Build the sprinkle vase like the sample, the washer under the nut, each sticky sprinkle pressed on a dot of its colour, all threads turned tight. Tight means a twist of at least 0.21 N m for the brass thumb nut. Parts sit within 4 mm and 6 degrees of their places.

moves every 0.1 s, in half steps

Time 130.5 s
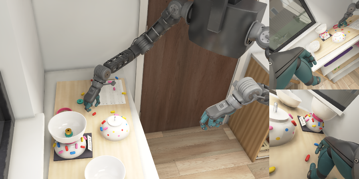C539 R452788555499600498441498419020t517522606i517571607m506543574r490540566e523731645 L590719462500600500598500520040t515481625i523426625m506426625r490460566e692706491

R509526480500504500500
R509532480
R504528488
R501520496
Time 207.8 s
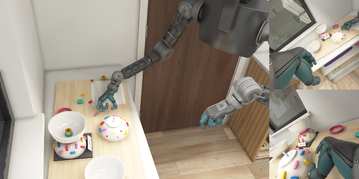C539 R475784545530549418405505468020t517522606i517572607m506543574r490540566e555740645 L590719462500600500598500520040t515481625i523426625m506426625r490460566e692707491

R496492524
R493484549506504499500
R494480569513510499500
R498480577518516498500
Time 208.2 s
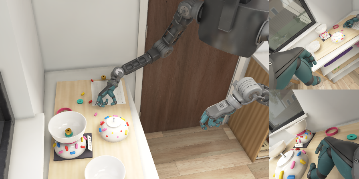C539 R474781555527552419404507472020t517522606i517572607m506543574r490540566e556740653 L590719462500600500598500520040t515481625i523426625m506426625r490460566e692707491

R503480584524520497500
R507482592528522495500e546496553
R512484603531526494500
R517486609535530495500
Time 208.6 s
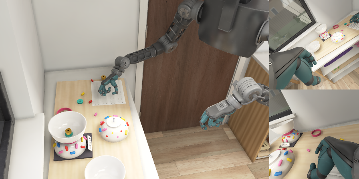C539 R475778575516567428401514490020t517522606i517572607m506543574r490540566e566738666 L590719462500600500598500520040t515481625i523426625m506426625r490460566e692707491

R521490614538534494500
R521492614538534494500
R522494612539534493500
R523498608541532494500
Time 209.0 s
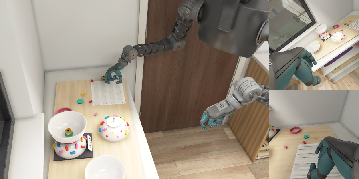C539 R478776597504583444403516516020t517522606i517572607m506543574r490540566e578738671 L590719462500600500598500520040t515481625i523426625m506426625r490460566e692707491

R523502604541532494500
R525508602539534493500
R522514598539534493500
R523520591540532491500e512498504
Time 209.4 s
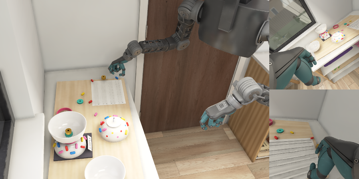C539 R484778624497596474412510547020t517522606i517572607m506543574r490540566e586737673 L590719462500600500598500520040t515481625i523426625m506426625r490460566e692707491

R520532580540532491500e501500498
R517544567538532494500e497506491
R512546542525522495500e495506489
R505538518512510496500e489500502
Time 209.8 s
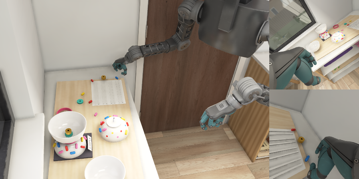C539 R487785639498600499425499566020t517522606i517572607m506543574r490540566e586738672 L590719462500600500598500520040t515481625i523426625m506426625r490460566e692708491

R501522506e490496508
hold
hold
hold
